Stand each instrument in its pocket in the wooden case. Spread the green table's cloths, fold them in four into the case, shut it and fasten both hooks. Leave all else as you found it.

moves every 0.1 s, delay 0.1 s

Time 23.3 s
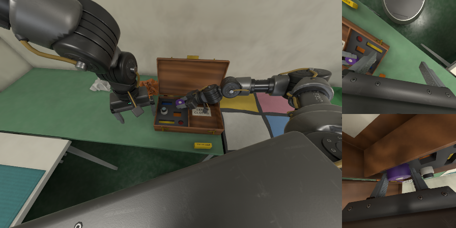C556 R509633364432567530459499409055e614566329 L464591312500600500404500471110e423479286

R500502500
R500502500
hold
R500501500
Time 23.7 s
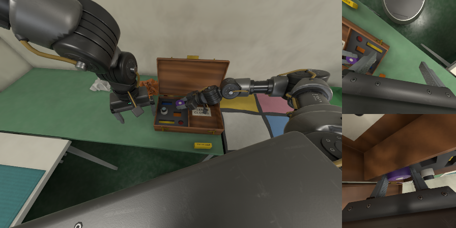C556 R509634364432567530459499409055e614567329 L464591312500600500404500471110e423479286

R500501500500501500500
hold
hold
R500502499500500500513
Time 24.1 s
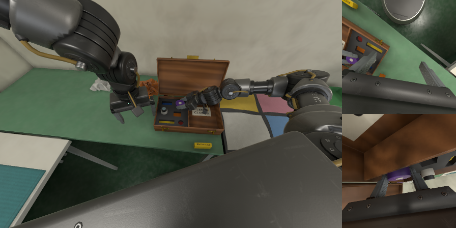C556 R509634364432567531458500409055e614567329 L464591312500600500404500471110e423479286

hold
hold
hold
R500501500
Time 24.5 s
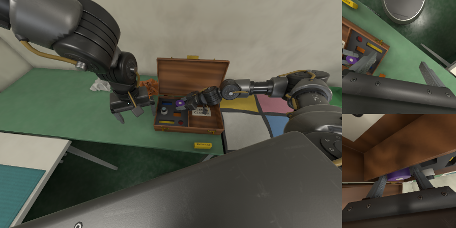C556 R509635364432567531458500409068e614567329 L464591312500600500404500471110e423479286

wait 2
R502494499 L497501500500498499460
R504487498 L493502500499495499460
R507477497 L489503499499491498460
R508472494499499498500 L486504499499488498461
